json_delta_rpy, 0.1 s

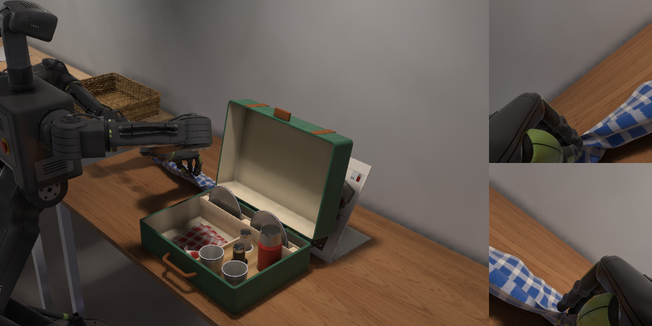R 511 -89 80, 33 0 -95, 95 0 33, 0, tips 15 35 125, 22 48 125, 3 50 126, -13 47 122, -28 49 109. L 513 143 83, 33 1 -94, -94 -1 -33, 0, tips 14 -42 124, 21 -49 125, 4 -49 127, -13 -47 122, -28 -49 109. Base. Camera -541 -1508 1021, 60 65 -46, 74 -67 1

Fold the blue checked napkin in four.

{"right": {"position": {"x": -12.9, "y": 0.0, "z": -9.5}, "rotation": {"roll": 0.0, "pitch": -1.2, "yaw": 0.0}}, "left": {"position": {"x": -12.9, "y": -0.7, "z": -9.5}, "rotation": {"roll": -0.1, "pitch": -1.7, "yaw": 0.0}}}
